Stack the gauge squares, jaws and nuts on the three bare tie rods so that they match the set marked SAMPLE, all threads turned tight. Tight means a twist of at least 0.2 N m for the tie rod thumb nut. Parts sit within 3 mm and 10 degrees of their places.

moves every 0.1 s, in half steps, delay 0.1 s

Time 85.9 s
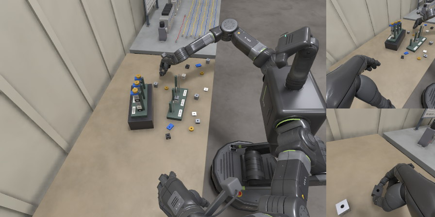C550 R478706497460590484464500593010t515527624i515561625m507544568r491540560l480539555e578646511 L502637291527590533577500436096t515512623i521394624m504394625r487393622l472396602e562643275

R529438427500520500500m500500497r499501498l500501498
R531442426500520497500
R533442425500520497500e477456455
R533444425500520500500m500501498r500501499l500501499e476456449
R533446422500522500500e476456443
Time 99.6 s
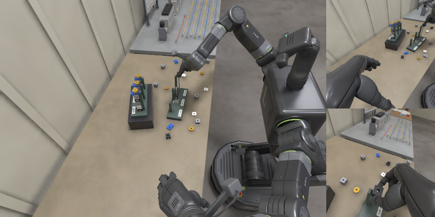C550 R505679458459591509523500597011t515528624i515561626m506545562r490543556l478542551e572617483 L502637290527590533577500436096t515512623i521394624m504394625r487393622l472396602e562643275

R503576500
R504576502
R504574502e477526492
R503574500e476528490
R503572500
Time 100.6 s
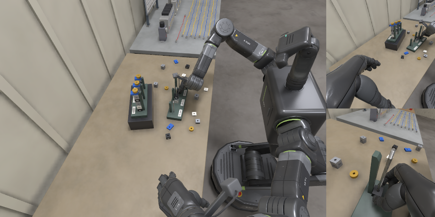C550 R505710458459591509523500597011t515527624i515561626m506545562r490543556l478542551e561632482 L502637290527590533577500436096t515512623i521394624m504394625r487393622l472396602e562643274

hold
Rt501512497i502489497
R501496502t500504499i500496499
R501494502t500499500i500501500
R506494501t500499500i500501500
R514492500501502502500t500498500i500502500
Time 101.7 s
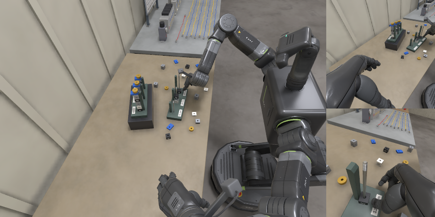C550 R514706463459590512528500596025t515518625i515572626m506544565r490542557l478540552e566628486 L502637290527590533577500436096t515512623i521394624m504394625r487393622l472396602e562643274

R508496580499512498500t500502500r500497504l500499505
R501500580500512500500m500500506r500498503e532502541
R497502581501512502500r500499503l500500503
R495500580501512502500m500500502r500500502l501500502e524522540
R496502567500510500500r500500502e519532540
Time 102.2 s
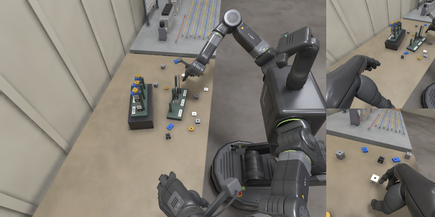C550 R515706484461591516539500592027t515518625i515576626m506544573r490539564l478539558e575629499 L502637290527590533577500436096t515512623i521394624m504394625r487393622l472396602e562643275

R496502550500508500500r500500502
R500500527r500501501
Rr500501501 L503498500
R503498500
hold
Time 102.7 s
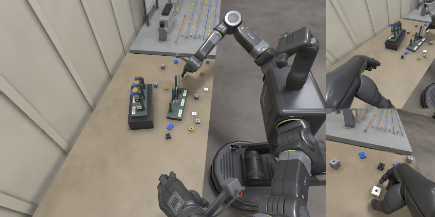C550 R514706493462591518543500590027t515518625i515576626m506543574r490540566l479539559e578634505 L502637290527590533577500436096t515512623i521394624m504394625r487393622l472396602e562643275

R502502503t500503500i500495500
R503518510t500505500i500493500
R504532519t500505500i500493500
R503538518t500505500i500492500e494534512
R501536509t500505500i500492500e492540513
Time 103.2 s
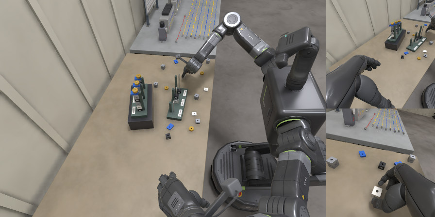C550 R515711496462591518543500590019t515522625i515569626m506543574r490540566l479539559e578636506 L502637290527590533577500436096t515512623i521394624m504394625r487393622l472396602e562643275

R502522503t500505500i500492500e492528506
Rt500505500i501492500
R503498500500500500500t500505500i500498499
Rt500505499i501492498
R501500502t501511497i502488496m500500497r500500498l500501498
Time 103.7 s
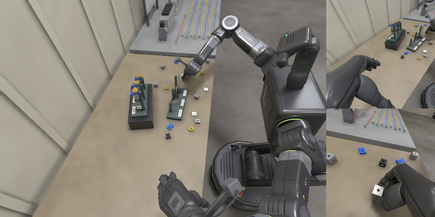C550 R515715496462591518543500590011t515527625i516562626m506544574r490540566l479539559e577641508 L502637290527590533577500436096t515512623i521394624m504394625r487393622l472396602e562643274

Rt501515495i503483494r500500497l501500497
Rm500500497l501500497
R503496500t501516495i502483494m500500497r500500497l501500497
R502482499t501516496m500500497r500500497
R501464494500498500500i502484495m500500497l500500498
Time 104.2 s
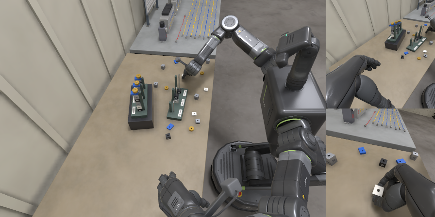C550 R515715496462591518543500590010t515527624i516560626m506544570r490540562l480539556e577641508 L502637290527590533577500436096t515512623i521394624m504394625r487393622l472396602e562643274

R497444482500494500500m500500497r500500497l500500498
R494426467500492500500
R492420454500492500500m500500497r500501497l500501498e499456474
R490422448500492500500e493450463
R489426447500492500500m500500497e492454461
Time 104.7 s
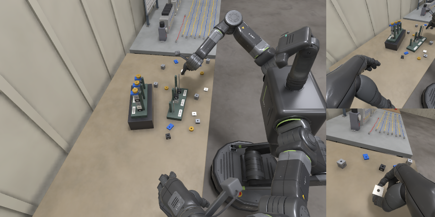C550 R513698488461591516538500593010t515527624i516560626m506544566r491540558l479540553e578633505 L502637290527590533577500436096t515512623i521394624m504394625r487393622l472396602e562643275

R488428445500492500500t502516496m500501498r499501499l500501499
R488430445498494501500
R488430442498492501500
R487432440500492500500m500500499r500501499l500501499e491464453
R487434438500492500500e492458444
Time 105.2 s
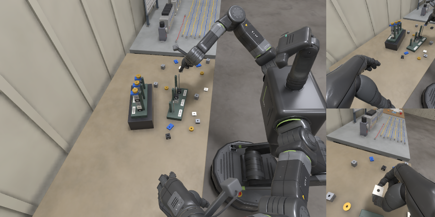C550 R509679472460591513531500595011t515527624i516560626m506545563r490541557l478541552e576623494 L502637290527590533577500436096t515512623i521394624m504394625r487393622l472396602e562643275

R487442438500492500500e493460441
R489454444500492500500e497462441
R493486463500494500500e496478461
R496510483500494503500
R500512497
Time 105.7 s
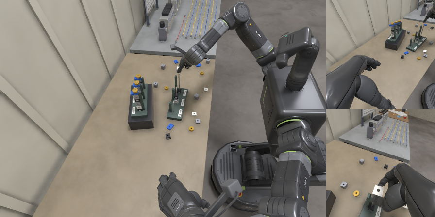C550 R505669457460591511525499597011t515527624i516560626m507545563r490542556l478542551e574613480 L502637290527590533577500436096t515512623i521394624m504394625r487393622l472396602e562643275

R502504503
hold
hold
hold
hold
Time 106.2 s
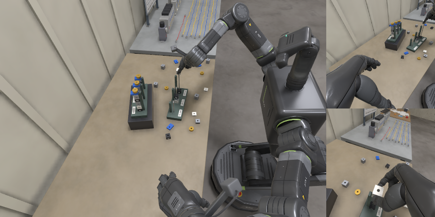C550 R505670457459590510523500597011t515527624i516560626m507545563r490542556l478542551e574614480 L502637290527590533577500436096t515512623i521394624m504394625r487393622l472396602e562643274

R503502505500502500500
R505504507
R505506507500502500500
R504506502
R503512500
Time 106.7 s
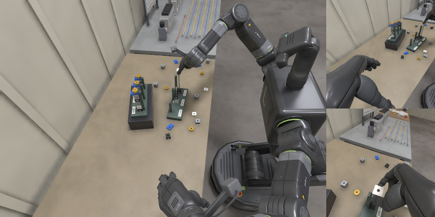C550 R505672458459591511525500597011t515527624i516560626m507545563r490542556l478542551e574614481 L502637290527590533577500436096t515512623i521394624m504394625r487393622l472396602e562643274

R503516500
R502512503
Rt503517496r500501499
hold
hold
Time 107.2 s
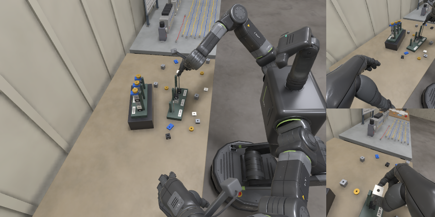C550 R505675458459591511525500597011t516527625i516560626m507545563r490542556l478542551e573615481 L502637290527590533577500436096t515512623i521394624m504394625r487393622l472396602e562643274

R503526500
R503558500
R502584503
R502594503
R504594502e469536490
